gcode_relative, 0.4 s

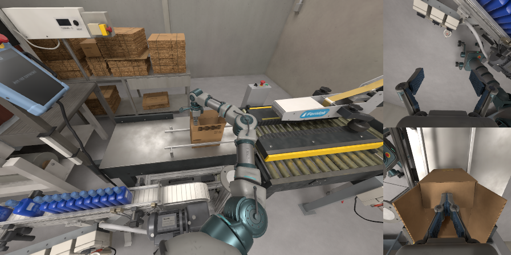R 555 -482 212, -1 1 -100, 85 -53 -1, 0. L 363 430 344, 0 0 -100, 0 -100 0, 96. Base. Head -39 46. Camera 74 -52 834, 54 -44 -72, -63 -77 0

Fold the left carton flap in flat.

T1 G91 G1 X-1.6 Y-1.8 Z-9.2
